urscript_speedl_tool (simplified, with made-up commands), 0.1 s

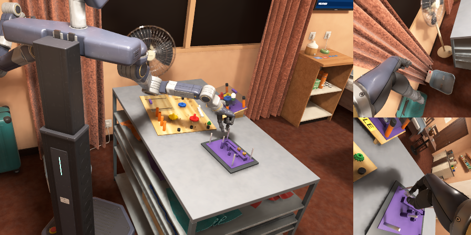R 336 829 1304, 15 97 -22, 88 -3 47, 1, tips 15 35 124, 16 59 126, 7 45 62, -10 43 56, -22 42 51. L -733 599 1650, 0 100 0, -28 0 -96, 96, tips 15 12 123, 21 -106 124, 4 -106 125, -13 -107 122, -28 -104 102. Base. Camera 924, 5 52 86, 99 -10 0

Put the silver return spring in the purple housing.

right: speedl(in_tool([-0.123, 0.010, 0.116, -0.01, 0.00, -0.12]), a=5)
right: rq_move(255)
right: set_thumb([0.000, 0.000, 0.000])
right: set_index([0.000, 0.000, 0.000])
right: set_middle([0.000, 0.000, 0.000])
right: set_ring([0.000, 0.000, 0.000])
right: set_little([0.000, 0.000, 0.000])
left: speedl(in_tool([0.004, 0.002, -0.002, 0.00, 0.00, 0.00]), a=5)
left: rq_move(0)
left: set_thumb([0.000, 0.000, 0.000])
left: set_index([0.000, 0.000, 0.000])
left: set_middle([0.000, 0.000, 0.000])
left: set_ring([0.000, 0.000, 0.000])
left: set_little([0.000, 0.000, 0.000])
set_base([0.000, 0.000, 0.00])
